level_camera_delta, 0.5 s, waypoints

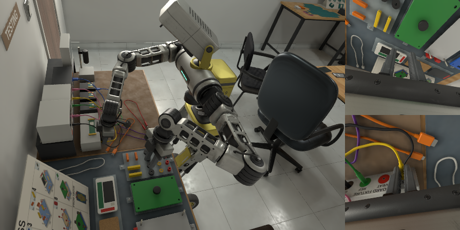R -187 870 690, -17 98 -4, 28 1 -96, 8. L 28 720 495, -22 97 -14, 54 0 -84, 26. Base. Camera 902, 11 69 72, 99 -15 0

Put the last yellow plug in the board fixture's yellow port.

R498497499499500502513 L503500497 B500500500
